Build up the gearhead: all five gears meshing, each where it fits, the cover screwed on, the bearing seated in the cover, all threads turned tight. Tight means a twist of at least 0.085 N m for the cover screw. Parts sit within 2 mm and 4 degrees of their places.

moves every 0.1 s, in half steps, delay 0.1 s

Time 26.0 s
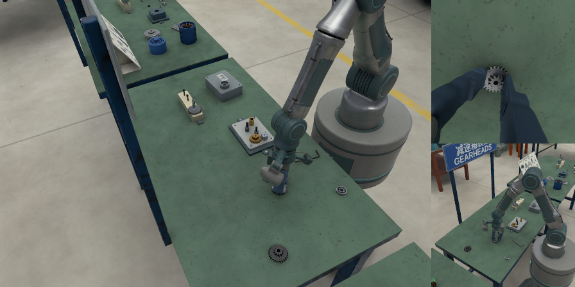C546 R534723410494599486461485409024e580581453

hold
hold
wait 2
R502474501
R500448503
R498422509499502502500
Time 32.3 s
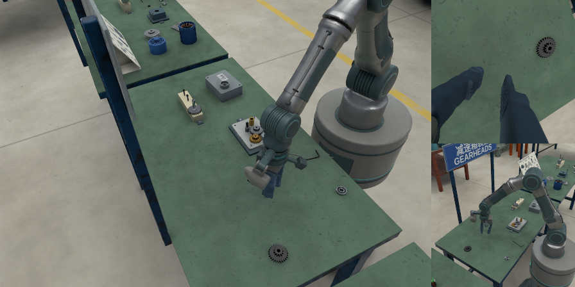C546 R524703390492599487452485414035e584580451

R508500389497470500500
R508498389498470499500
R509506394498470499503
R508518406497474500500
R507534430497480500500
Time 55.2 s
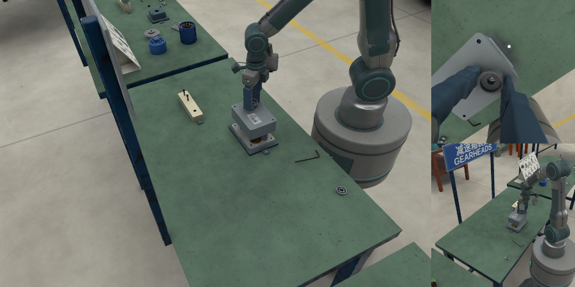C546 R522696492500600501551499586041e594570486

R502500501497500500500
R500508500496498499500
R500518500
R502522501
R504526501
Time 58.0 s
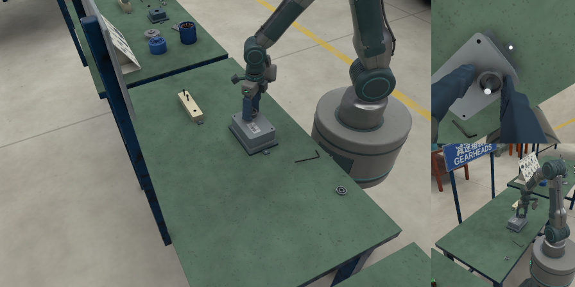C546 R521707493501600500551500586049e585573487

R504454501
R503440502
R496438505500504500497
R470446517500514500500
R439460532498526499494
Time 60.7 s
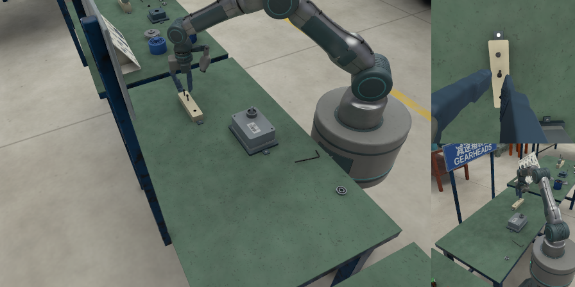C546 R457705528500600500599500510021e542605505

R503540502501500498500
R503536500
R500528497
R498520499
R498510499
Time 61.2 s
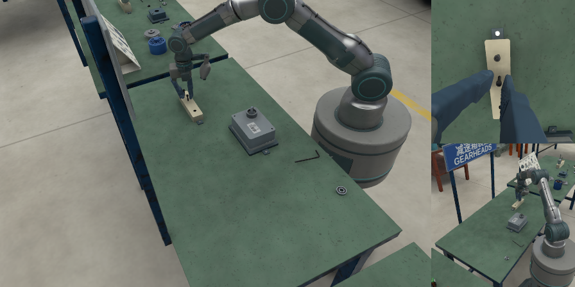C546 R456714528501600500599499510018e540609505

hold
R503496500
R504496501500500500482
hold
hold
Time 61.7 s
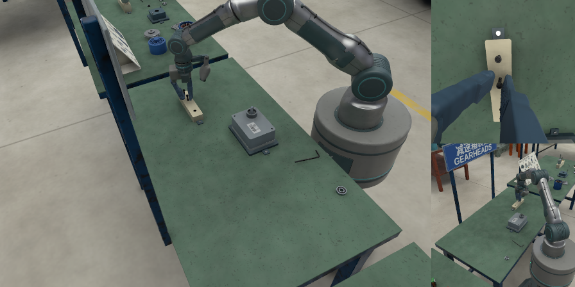C546 R456715528501600500599499510009e539610505

hold
hold
hold
R500476500
R501452498
R504432498500500503500
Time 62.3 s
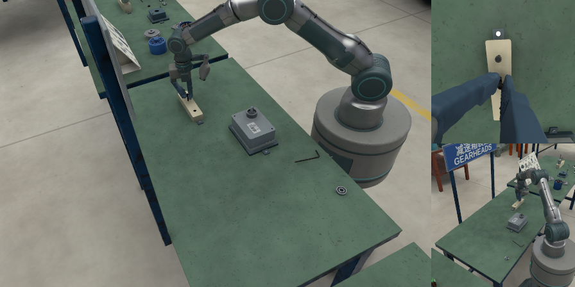C546 R456712528501600500599499510008e539610505

R509428494
R526424482500502500500
R547426463498504499500
R571440445500506500500
R583460435500508500500
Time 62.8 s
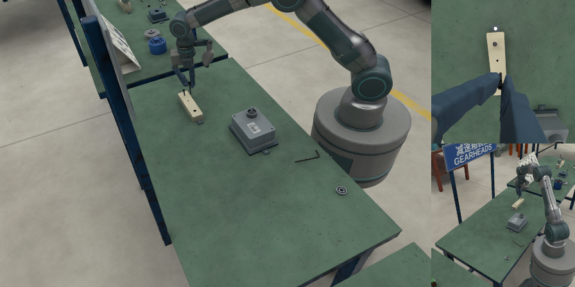C546 R462694523499600500600501508008e548599502

R591474428500508497500
R591476428500508497500
R591476428498508499500
R591476428498508499500
R591478428498508499500
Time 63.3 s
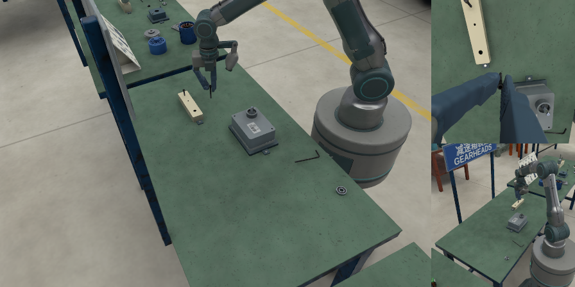C546 R485688504499600501600501501008e567582492

R587484430500508497500
R574506440500506497500
R559530454498506499500
R536546472
R520544487
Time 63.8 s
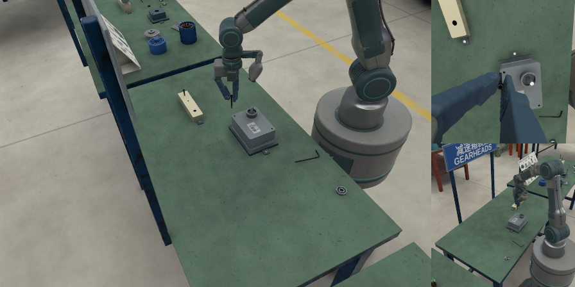C546 R503690489500600501600500495008e582574485

R508528496
hold
R504498501
hold
R503498500
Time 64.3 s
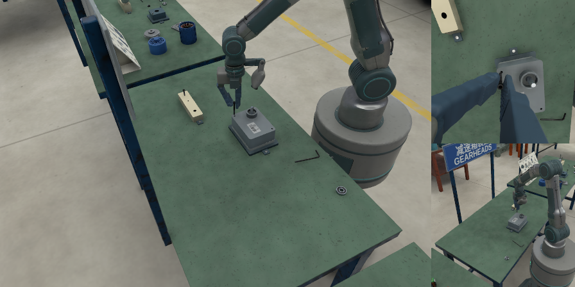C546 R504695488500600500600500495008e581575485

hold
R503500500500500497500
R503506502498500496500
R502510504498500496500
R502508501
R503506500
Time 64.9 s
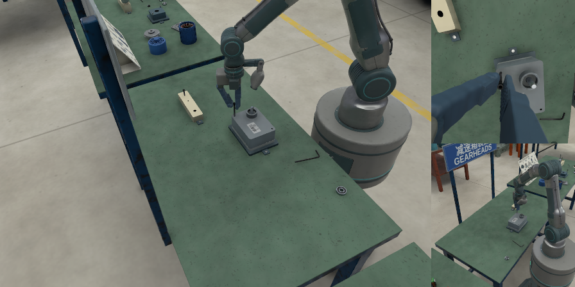C546 R504697488502600499600497495008e578576486

R503510500
R503518500
R503530500
R503536500
R504536501
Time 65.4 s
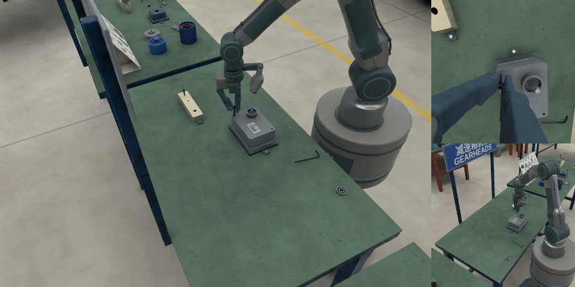C546 R504702488502600499600497495008e576577486

R504524501500500500510
R502510501500500500509
hold
R503498500
R504498508500500503500
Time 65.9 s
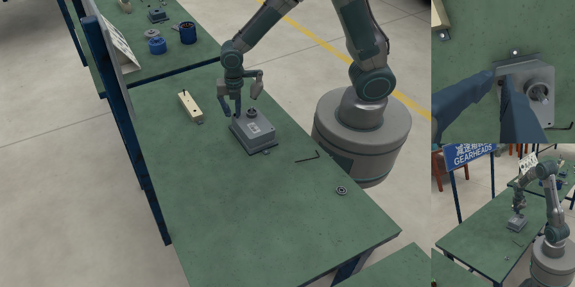C546 R504707488503600499600497495017e572579486

R507496520502500504500
R509494524502500504500
hold
hold
hold
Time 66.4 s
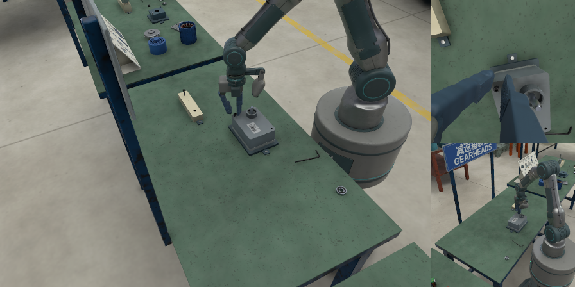C546 R505707491501600500600499495017e574578487

R502498501
hold
hold
R503498502
hold
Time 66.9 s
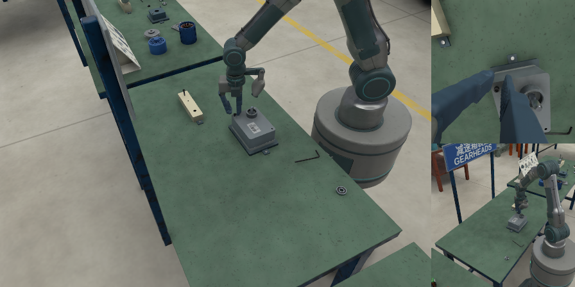C546 R505707492501600500600499495017e574578487

hold
hold
R488498499
R475498497
R479498485
R478498469
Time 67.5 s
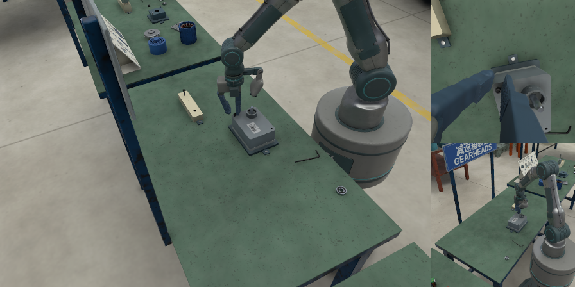C546 R504707491503600500600497495017e572579487

R478498456
R481498456500502507500
R493496472
R508496493
R511496528
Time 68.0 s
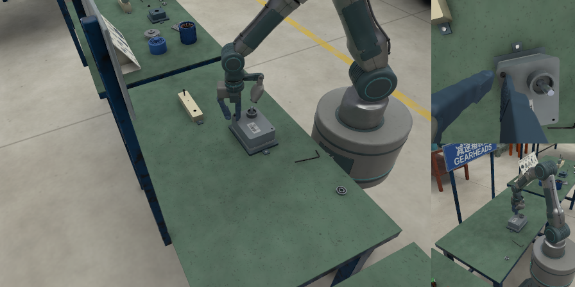C546 R503707484501600501600499494017e572579484

R509496554
R492496544
R478496516
R478496486
R478496469
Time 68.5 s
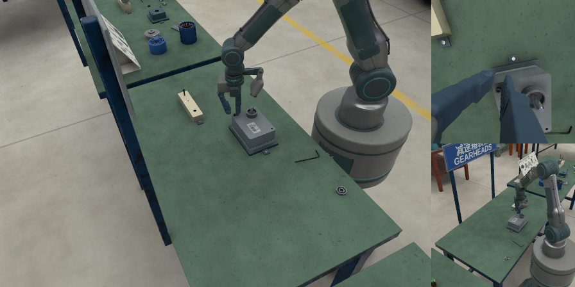C546 R504707491502600500600498495017e572579487

R478496456
R481496456
R494496471
R507496490
R511496526
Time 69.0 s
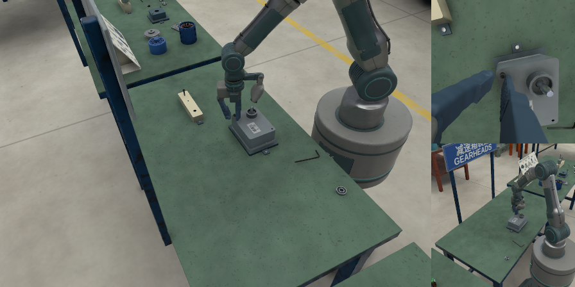C546 R504707484501600500600499494017e572579484

R509496552
R492496544
R478496516
R478496486
R478496469
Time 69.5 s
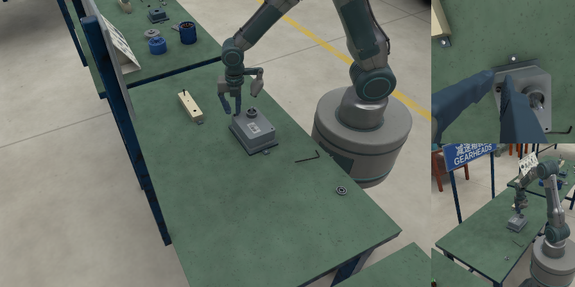C546 R504707492502600500600498495017e572579487

R478496456
R479496455
R493496470
R507496490
R511496526
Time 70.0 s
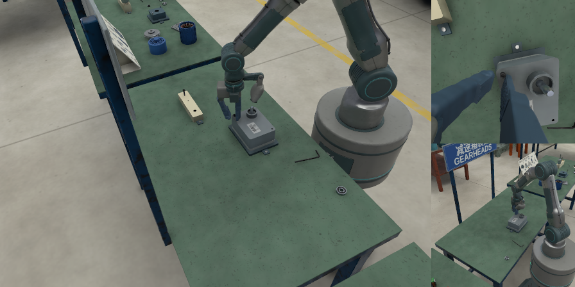C546 R504707484501600500600499494017e572579484

R508496553
R492496544
R479496515
R476496485
R478496469
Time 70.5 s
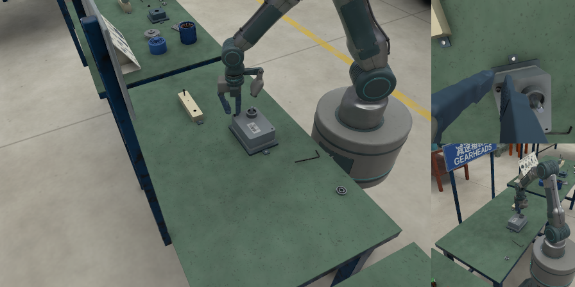C546 R504707492502600500600498495017e572579487

R478496456
R479496455
R493496470
R507496490
R511496526
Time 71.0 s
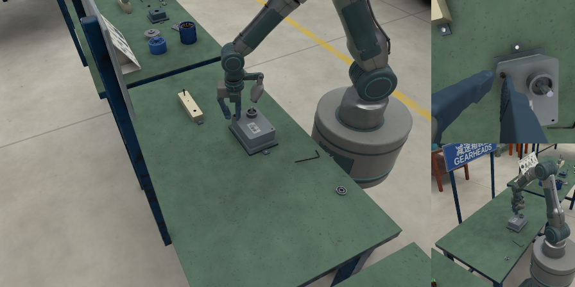C546 R504707484501600500600499494017e573579484

R509496552
R492496544
R478496513
R478498483
R478498466
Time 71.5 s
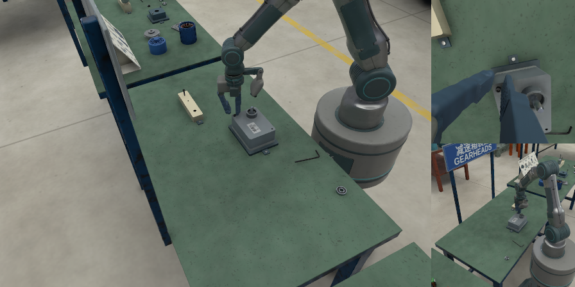C546 R504707491502600500600498495017e572579487

R478498456
R481496456
R493496470
R507496488
R511496498
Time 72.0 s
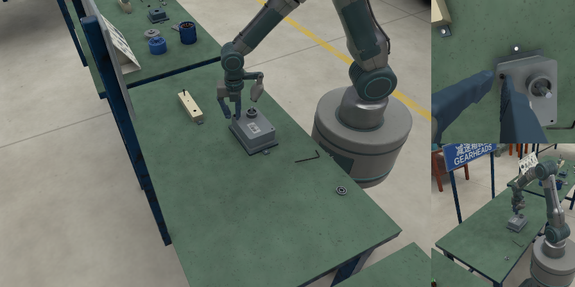C546 R504707485502600501600498494017e572579484

hold
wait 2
R503498500
hold
hold
R504498498
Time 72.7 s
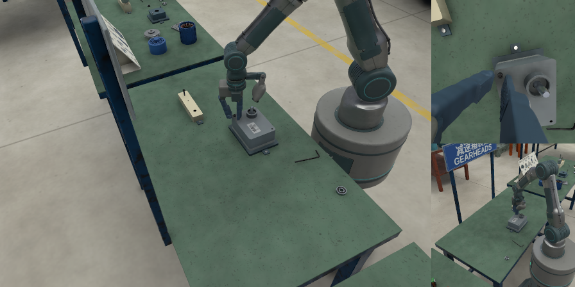C546 R505707485500600500600500495017e574578484

hold
hold
hold
R496488505
R488480509
R479484515
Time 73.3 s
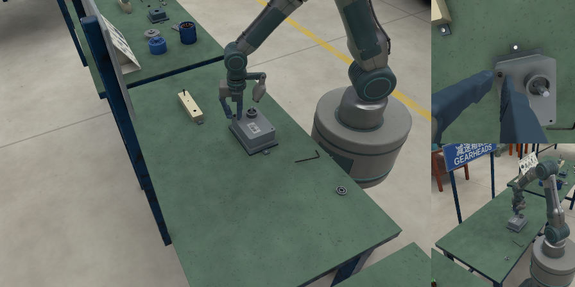C546 R504707485500600500600500495017e574578484

R477500518
R483514512
R495522506
R502528501500500503500
R502538501500502503500
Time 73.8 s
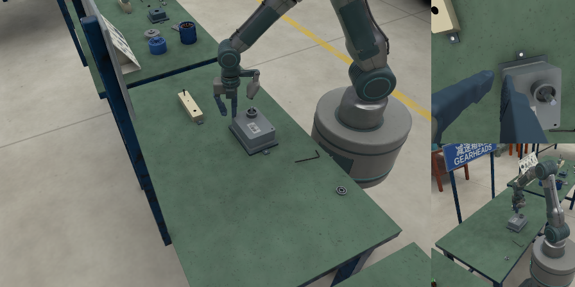C546 R500706488500600500600500495017e571579486

R500540503500516503500
R502540504502532501500
R502540507500548500500
R502540507500558500500
R504540508500564500500
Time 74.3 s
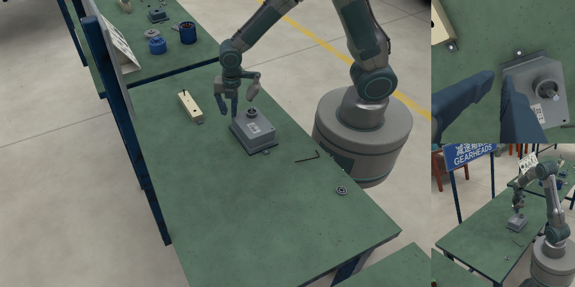C546 R500706489499600500595501470017e571580486

R504540508502568501500
R507542508502570501500
R507542508502570501500
R507542508501566498500
R508538506501556498500
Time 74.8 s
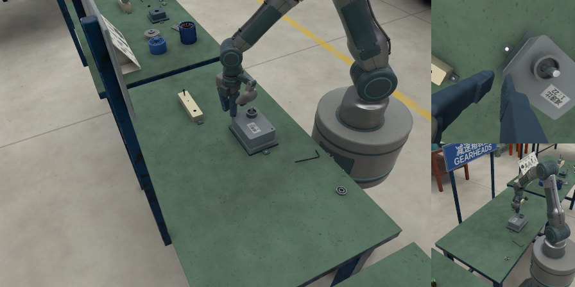C546 R501706490499600500563501422017e571579486

R508522506501536498500
R506506505501516498500
R505502504
hold
R505502504
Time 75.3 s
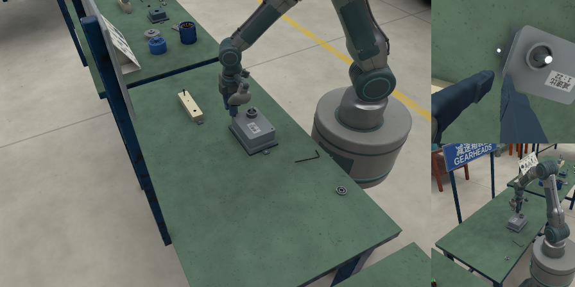C546 R501706490500600500545500411017e572579486

hold
R505498504
R504480505
R498462506
R476454522
R453462543500502500500
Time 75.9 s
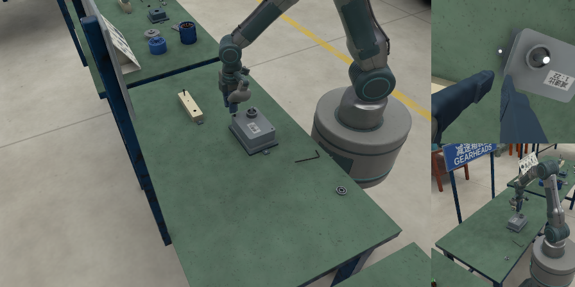C546 R501703491500600500545500411017e574578487

R433482560
R426498567500502500503
R423506567500502500503
R422506569
R423506570
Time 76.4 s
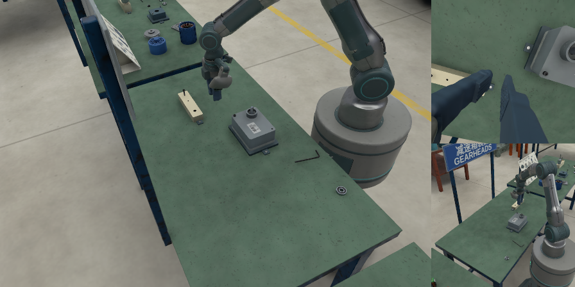C546 R484699506501600500544499410020e564584493

R423506570502502501500
R422506569
R422506569
R424506568500502503500
R430506565
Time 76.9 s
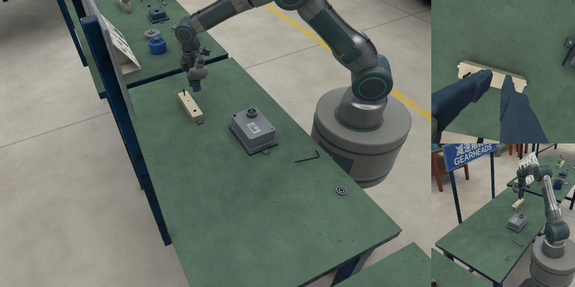C546 R464701524501600500543499410020e548599502

R446512549
R465516531
R485510514
hold
hold
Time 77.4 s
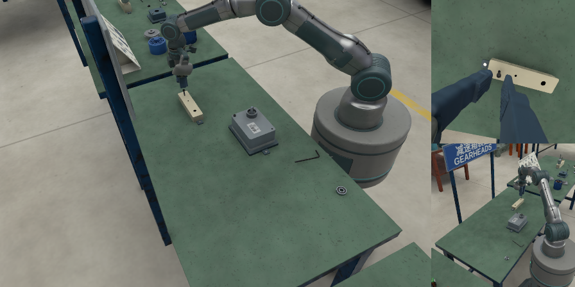C546 R451704536501600499542499409020e538613509

R504498498502502501500
R503498500
hold
hold
hold
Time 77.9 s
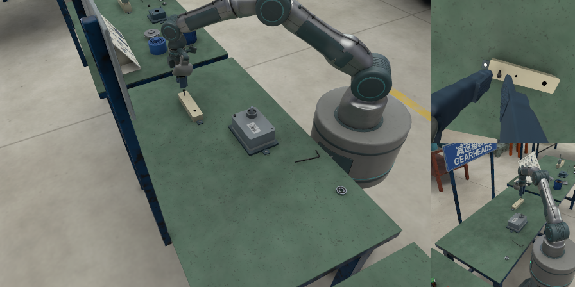C546 R451704536500600500541500409020e538612508

R503496500
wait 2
R503512500500500500497
R503530500
R503540500
R503536500
R502528504499498502500
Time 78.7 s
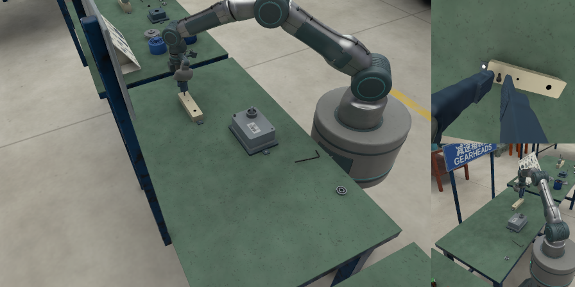C546 R451710536500600500541500409017e537614509

R501520506
R502510504
hold
hold
R503496500500500500483
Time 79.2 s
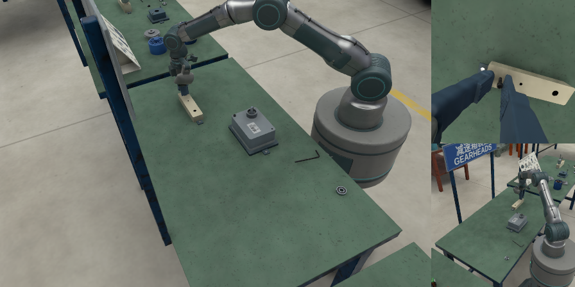C546 R451715536500600500542500409017e536616510

hold
hold
hold
hold
hold
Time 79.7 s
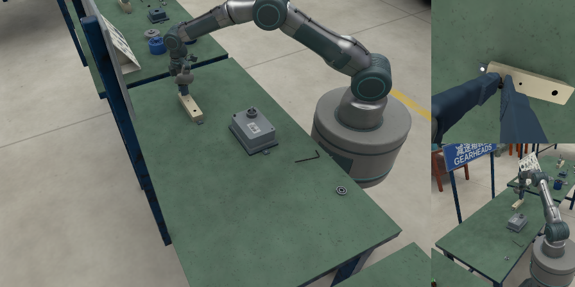C546 R451715536500600500542500409008e536616510

R502476501
R502452501
R502432501
R503426500
R504414498
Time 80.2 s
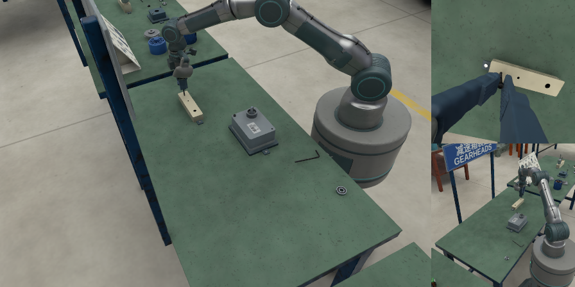C546 R451705536500600500542500409008e538614509

R509406494
R527410480
R549424464
R572450446
R586474437
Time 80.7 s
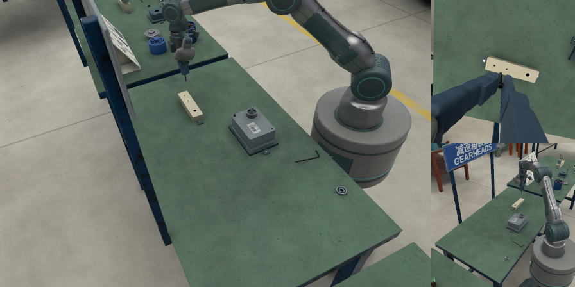C546 R459684529499600500542500409008e549598504

R594492430
R592496429
R595498429
R595498429
R594496430
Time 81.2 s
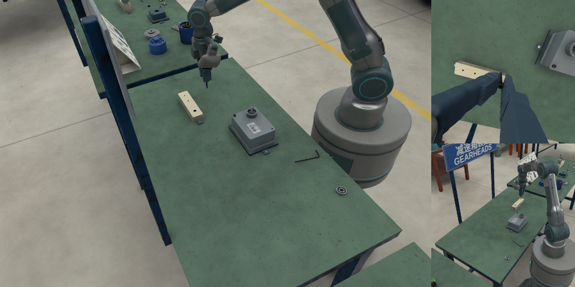C546 R480683513499600500542501409008e565584496

R594496430
R594496430
R595496429
R594496428
R594496428
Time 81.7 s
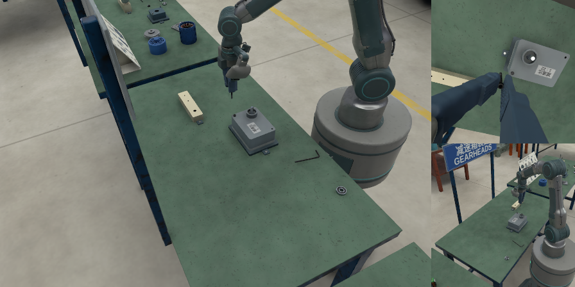C546 R504683494499600500542501409008e585573487

R592496429
R592498429
R591500431
R589506434
R573524445
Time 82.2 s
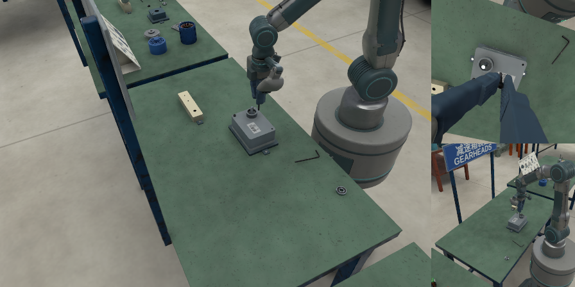C546 R527684475499600501542501409008e605568483

R553542459498498499500
R531550475
R516548489
R507530498
hold
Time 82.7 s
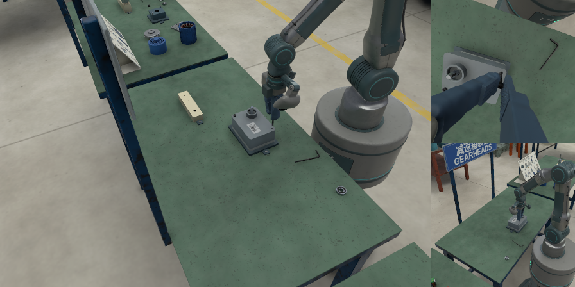C546 R537695467500600500543500410008e607568482

hold
hold
R500500497498500499500
R496502495495500496500
hold
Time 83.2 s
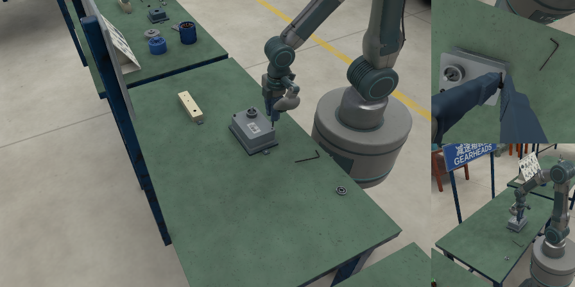C546 R536696467501600499543499410008e606568482

hold
hold
hold
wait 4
R503504500
R503508500
